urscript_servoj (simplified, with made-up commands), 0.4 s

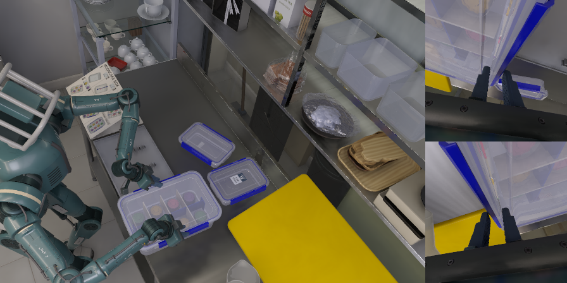R joints 71 46 -70 91 73 -55 16, 614 -174 134, 54 39 -74, -49 87 11, 21. L joints 98 14 -105 107 55 -94 127, 494 43 133, 63 24 -74, -47 87 -12, 22. Torso joints 398. Base. Camera 571 -885 1508, 8 65 -76, 99 0 11
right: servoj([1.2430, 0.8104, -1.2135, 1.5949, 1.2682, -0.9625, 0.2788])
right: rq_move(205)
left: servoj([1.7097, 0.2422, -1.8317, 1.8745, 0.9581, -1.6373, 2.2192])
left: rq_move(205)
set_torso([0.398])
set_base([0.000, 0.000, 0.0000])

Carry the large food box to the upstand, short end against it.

right: servoj([1.3041, 0.8114, -1.1916, 1.6179, 1.2925, -1.0406, 0.3033])
right: rq_move(232)
left: servoj([1.7759, 0.2473, -1.7834, 1.8760, 1.0396, -1.6669, 2.1786])
left: rq_move(232)
set_base([0.000, 0.000, 0.0001])
